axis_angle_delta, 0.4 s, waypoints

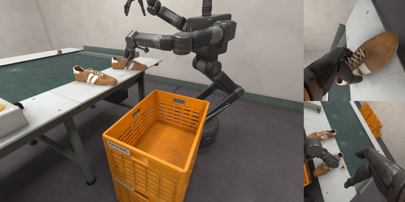R 531 -97 1146, 0 0 -100, 100 -9 0, 96, tips 15 -12 123, 21 106 124, 4 106 125, -13 107 122, -28 104 102. L 615 -49 836, 42 -18 -89, 40 92 0, 69, tips 15 -4 124, 21 -89 125, 4 -87 125, -12 -84 122, -27 -83 111. Camera 746 969 1113, -26 -82 -51, -96 29 0

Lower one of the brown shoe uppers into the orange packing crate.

right position: 0.0 0.0 0.0; rotation: -0.97 -0.19 0.16 0.1
left position: -0.3 0.1 1.7; gripper: 5.4; thumb: 0.1 -2.5 -0.1; index: 0.0 1.5 -0.1; middle: 0.0 0.8 -0.1; ring: 0.0 0.3 0.0; little: -0.1 -0.1 -0.2
